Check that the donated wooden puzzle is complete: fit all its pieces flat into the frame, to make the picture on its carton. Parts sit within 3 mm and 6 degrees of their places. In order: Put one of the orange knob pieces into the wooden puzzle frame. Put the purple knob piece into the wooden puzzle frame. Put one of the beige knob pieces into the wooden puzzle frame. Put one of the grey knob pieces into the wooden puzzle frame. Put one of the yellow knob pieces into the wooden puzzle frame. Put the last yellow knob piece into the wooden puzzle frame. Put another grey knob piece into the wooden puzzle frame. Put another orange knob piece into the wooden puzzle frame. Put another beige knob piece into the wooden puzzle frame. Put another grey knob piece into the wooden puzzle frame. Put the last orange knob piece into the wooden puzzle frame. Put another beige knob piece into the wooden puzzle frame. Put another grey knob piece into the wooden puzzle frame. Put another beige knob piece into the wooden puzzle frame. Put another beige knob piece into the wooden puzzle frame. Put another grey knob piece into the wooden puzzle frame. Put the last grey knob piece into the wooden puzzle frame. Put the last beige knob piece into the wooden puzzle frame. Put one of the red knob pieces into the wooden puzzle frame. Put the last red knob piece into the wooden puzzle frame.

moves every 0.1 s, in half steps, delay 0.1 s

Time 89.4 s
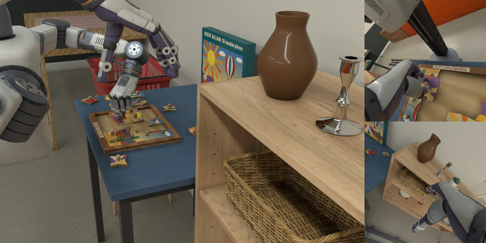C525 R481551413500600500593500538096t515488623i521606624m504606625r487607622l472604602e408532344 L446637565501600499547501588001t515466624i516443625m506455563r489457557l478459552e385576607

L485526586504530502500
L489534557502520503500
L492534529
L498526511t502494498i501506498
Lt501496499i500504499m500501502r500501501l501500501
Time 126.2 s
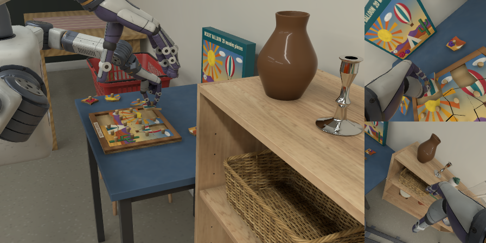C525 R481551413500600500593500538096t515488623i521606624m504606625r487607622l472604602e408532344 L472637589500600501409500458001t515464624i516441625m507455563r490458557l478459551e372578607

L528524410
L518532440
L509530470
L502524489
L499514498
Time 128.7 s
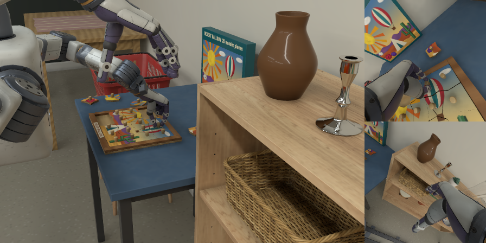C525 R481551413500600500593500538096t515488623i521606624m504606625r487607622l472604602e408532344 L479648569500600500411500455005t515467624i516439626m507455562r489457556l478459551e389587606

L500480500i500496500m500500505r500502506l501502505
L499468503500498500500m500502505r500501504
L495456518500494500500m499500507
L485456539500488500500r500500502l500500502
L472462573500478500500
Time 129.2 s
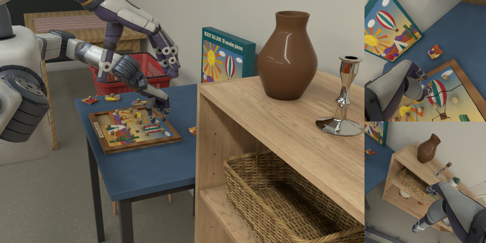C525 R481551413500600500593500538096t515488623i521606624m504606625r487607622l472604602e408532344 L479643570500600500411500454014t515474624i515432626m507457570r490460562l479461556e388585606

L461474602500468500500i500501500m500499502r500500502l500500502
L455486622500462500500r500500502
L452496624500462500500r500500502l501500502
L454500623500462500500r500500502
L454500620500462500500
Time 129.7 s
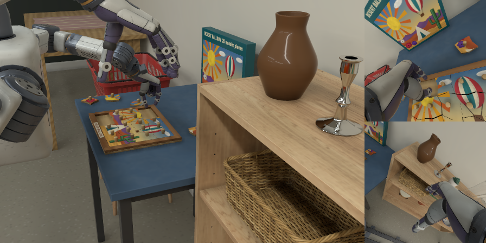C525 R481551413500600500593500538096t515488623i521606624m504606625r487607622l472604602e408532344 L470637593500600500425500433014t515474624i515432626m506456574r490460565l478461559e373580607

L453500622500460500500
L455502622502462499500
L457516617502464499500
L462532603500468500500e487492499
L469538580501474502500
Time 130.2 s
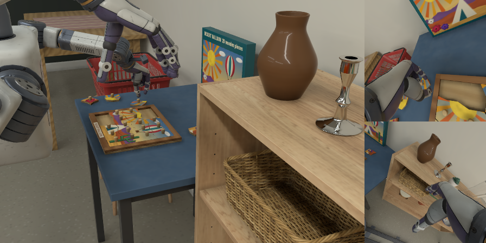C525 R481551413500600500593500538096t515488623i521606624m504606625r487607622l472604602e408532344 L459638621500600500449500414014t515474624i515433626m506456574r490460566l479461560e363577606

L482532553500484500500
L491522523503492501500
hold
hold
L500500500500500500500
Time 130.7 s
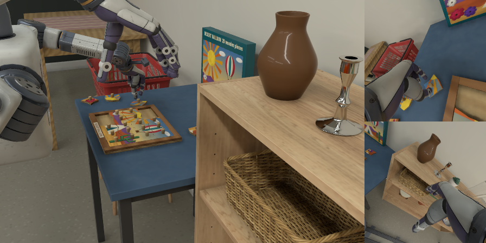C525 R481551413500600500593500538096t515488623i521606624m504606625r487607622l472604602e408532344 L454644633500600500461500408014t515474624i515433626m506456574r490460566l479461560e363576605

hold
hold
L500516500t500495500i500506500
L500530500
L500532500i500506500
L501520502t500496500i500507500
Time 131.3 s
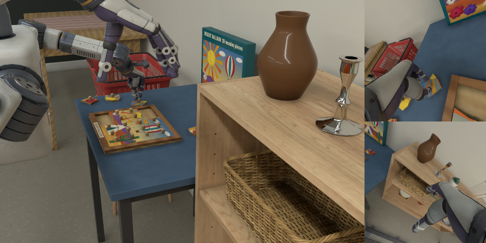C525 R481551413500600500593500538096t515488623i521606624m504606625r487607622l472604602e408532344 L454647633500600500461500408009t515470624i515437626m506456574r490460566l479461560e363577606

L500510500t500496500i501506500
Lt500496500i501507499
Lt500499500i500504499
Lt501495498i501508497m500500499r500500498l500500499
Lt501491497i502510496m500500497r500500497l500500497
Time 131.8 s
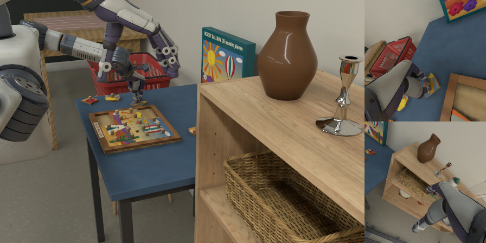C525 R481551413500600500593500538096t515488623i521606624m504606625r487607622l472604602e408532344 L454649633500600500461500408003t515467625i516443626m506456574r490460566l479461560e364578606

L500498500r500500497l501500497
L500488500t501490497i501509497m500500497r500500497l501499497
L500474500500502500500m500500497r500500497
L501458494500516500500t501491498m500500497r500500497l500500498
L504450488500536500500m500500497r500500497l500500498
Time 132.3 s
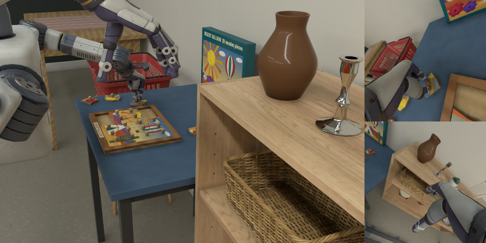C525 R481551413500600500593500538096t515488623i521606624m504606625r487607622l472604602e408532344 L454648633500600500461500408002t515467624i516444626m506456570r490460562l479460556e363577606

L507450478500566500500
L511456469500590500500m500500497r500499497l500499498
L513470468499600498500
L513486468499596498500m500500497l500499498
L512498471499592498500
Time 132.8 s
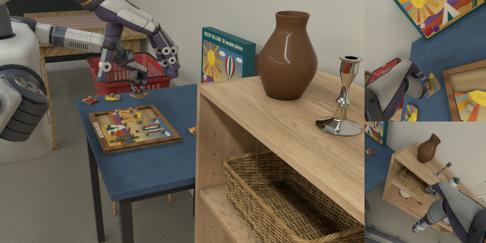C525 R481551413500600500593500538096t515488623i521606624m504606625r487607622l472604602e408532344 L456637627499600500419500441002t515467624i516444626m506456566r490459558l479460552e355573604

L514500470499590498500m500499498r500499499l500499499
L514500470499590498500
L513500468500596500500
L514500467500602500500t501491497r499498499
L515500464500608500500e572520515
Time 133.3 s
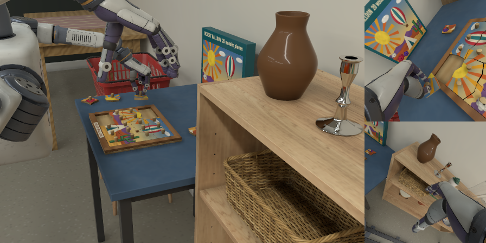C525 R481551413500600500593500538096t515488623i521606624m504606625r487607622l472604602e408532344 L459637620500600500401500512003t515467624i516444626m506455563r490459556l478458551e358574604

L515502461498612501500
L514502462500612500500
L515510464498606501500
L512520471498588501500
L507530478498564501500
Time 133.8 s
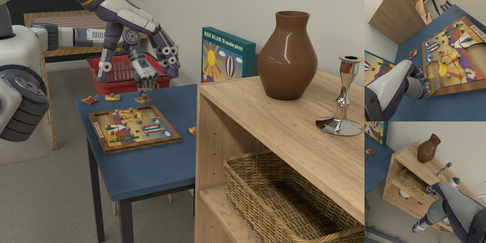C525 R481551413500600500593500538096t515488623i521606624m504606625r487607622l472604602e408532344 L462637612500600500446500584002t515467624i516444626m506455563r490457556l478458551e377580607

L502534489501536502500
L499530496501516502500
L500518500
L500508500
hold
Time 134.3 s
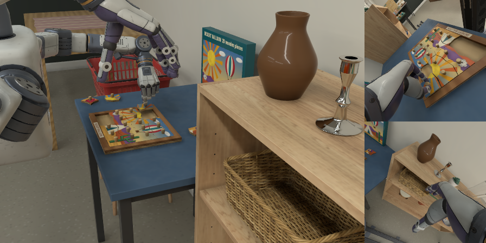C525 R481551413500600500593500538096t515488623i521606624m504606625r487607622l472604602e408532344 L463644609500600500474500597002t515467624i516444626m506455563r490457556l478458551e386584606

hold
hold
L501500497
L501502497500498500500
L501508497e498492501
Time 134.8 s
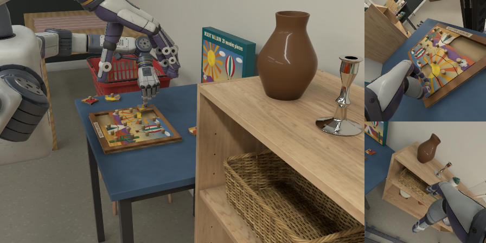C525 R481551413500600500593500538096t515488623i521606624m504606625r487607622l472604602e408532344 L464644608500600500474500597002t515467624i516444626m506455563r490457556l478458551e386584606

L499514498e501494502
L500514500e503498501
L500512500e502506499
L501510502
L500510500
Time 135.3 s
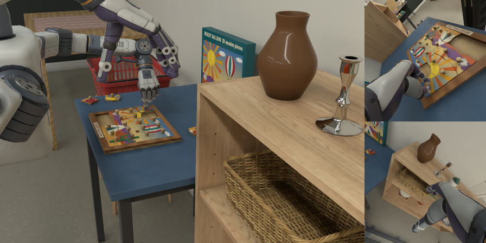C525 R481551413500600500593500538096t515488623i521606624m504606625r487607622l472604602e408532344 L464647608500600500473500596002t515467624i516444626m506455563r490457556l478458551e387583606

hold
hold
Li501508498
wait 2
Lt501495499i501504499
L500500500t500499500i500500499
Lt500502500i500498500
L500498500t500504500i499496500
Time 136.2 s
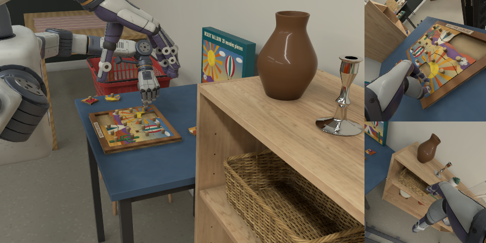C525 R481551413500600500593500538096t515488623i521606624m504606625r487607622l472604602e408532344 L464647608500600500473500596004t515468624i516444626m506455563r490457556l478458551e387584606

Lt500509500i499488500m500500502r500501502l500501501
L500494500t500507500i499490500m500502506r501503503l501503503
L500482500t500501500m500501504r500501505l500501504
L498468501500498500500m500502505r500501504l501501503
L493456507500484500500m500502504
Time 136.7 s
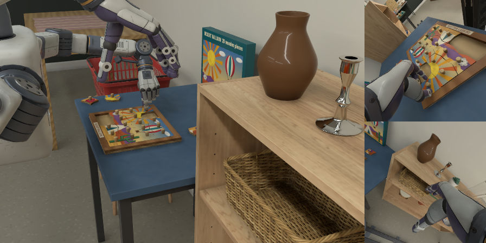C525 R481551413500600500593500538096t515488623i521606624m504606625r487607622l472604602e408532344 L464646608500600500473500596016t515476624i515432626m506456568r490459559l478461554e386584606

L481456519500466500500m500501504r500500502l500500503
L459464543500436500500r500500502l500500503
L436476566500412500500m500499502r500500502
L417488585500400500500r500500502l501500502
L410494592499406498500i500501499r500500502
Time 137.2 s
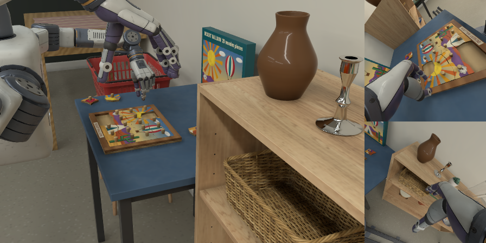C525 R481551413500600500593500538096t515488623i521606624m504606625r487607622l472604602e408532344 L457638615499600500441499581014t515474624i515432626m507458572r490459563l478461558e372579607

L404500598501430497500m500499501r500500502
L401504601502454499500
L404516598500478500500
L411530591
L433538570500498500500
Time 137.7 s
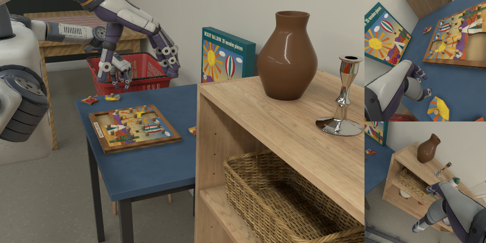C525 R481551413500600500593500538096t515488623i521606624m504606625r487607622l472604602e408532344 L435638637500600500408500540014t515474624i515433625m507457574r490459566l479461559e351571602

L456534546
L478522521
hold
hold
L500500500
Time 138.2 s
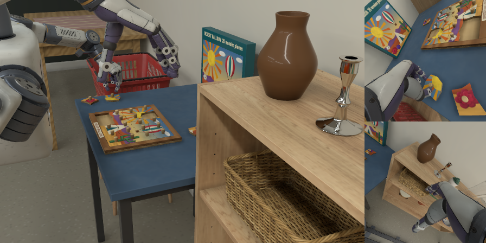C525 R481551413500600500593500538096t515488623i521606624m504606625r487607622l472604602e408532344 L424644648500600500408500539014t515474624i515433625m507457574r490459566l479461559e352572603

hold
L501510502t500495500i500504500
L502526499
L502534499t500495500
L500528500t500495500i500504500
L498514501t500496500
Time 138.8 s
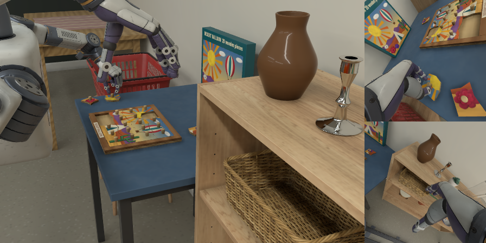C525 R481551413500600500593500538096t515488623i521606624m504606625r487607622l472604602e408532344 L425648648500600500408500539007t515469624i515436625m507456574r490459566l479461559e353573603

Lt500495500i500504500
L500500500t500495500i501504500
Lt500499500i500501500
Lt501496498i501504498
Lt501491497i501508497m500500497r500500497l500500497
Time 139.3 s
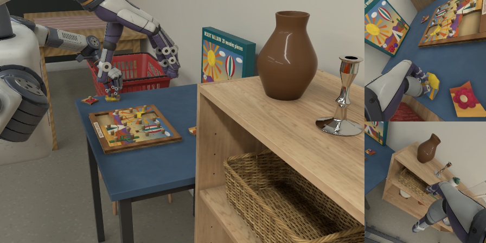C525 R481551413500600500593500538096t515488623i521606624m504606625r487607622l472604602e408532344 L424649648500600500408500539001t515464625i516439626m507456574r490459566l479461559e354574603

L500494500
L500482500m500500497r500500497l501500497
L508466490m500500497r500500497l501499498
L521454474m500500497l501499498
L545448444m500500497r500500497l500500498
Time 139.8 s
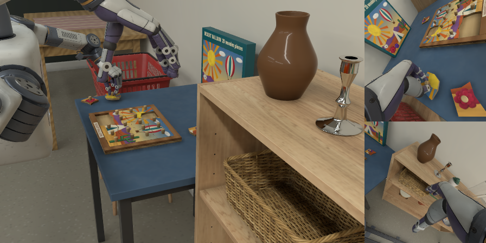C525 R481551413500600500593500538096t515488623i521606624m504606625r487607622l472604602e408532344 L425647648500600500408500539000t515463624i516440625m507456570r490459562l479460556e353573603

L571450415m500500497l500500498
L586464394500510500500m500500497r500499497l500500498
L592480385500526500500
L592494388500552500500m500500497r500499498l500499498
L589500392498582501500e597536525
